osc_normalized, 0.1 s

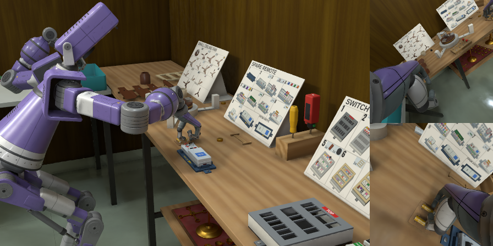R 540 -227 5, -19 0 -98, 98 3 -19, 7, tips 18 31 107, 18 63 107, 6 44 74, -10 41 66. L 199 440 202, 0 0 -100, -100 9 0, 8, tips 18 -30 106, 18 -64 108, 6 -43 74, -10 -41 66. Base. Camera -70 -1825 696, 33 88 -34, 93 -36 -3

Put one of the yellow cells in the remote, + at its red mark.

[0.000, 0.001, -0.009, 0.000, 0.000, 0.000, 0.84, 0.000, 0.000, 0.000, 0.000, 0.000, 0.000, 0.000, 0.000, 0.000, 0.000, 0.000, 0.000, 0.000, 0.000, 0.000, 0.000, 0.000, 0.000, 0.83, 0.000, 0.000, 0.000, 0.000, 0.000, 0.000, 0.000, 0.000, 0.000, 0.000, 0.000, 0.000, 0.000, 0.000, 0.000]
